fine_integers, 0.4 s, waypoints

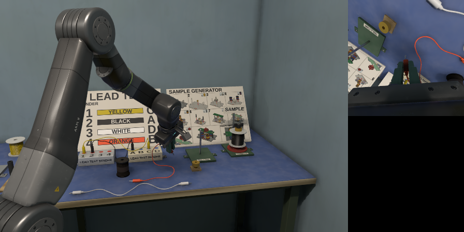R 657 131 109, 40 30 -87, -91 6 -40, 11. Base. Camera -83 -516 535, 73 62 -29, 65 -76 0
65749,13113,10901,-18548,18548,-1048,1070,0,0,0

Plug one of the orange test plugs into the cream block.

65329,23053,11123,-13582,20889,2229,7,6,-24,-1
